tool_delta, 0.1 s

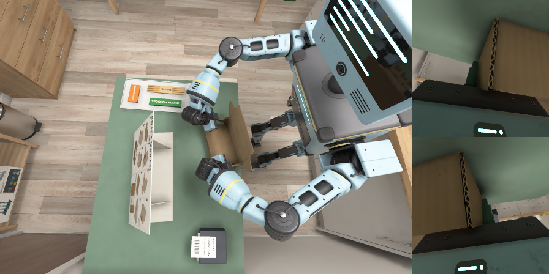R 123 892 345, 68 71 16, -23 0 97, 9. L 173 897 116, 64 75 15, -22 0 97, 14. Base. Camera 1770, 5 96 28, 100 -5 0

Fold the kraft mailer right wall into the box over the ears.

R503502507500494500499 L500501505501490500495 B500500500
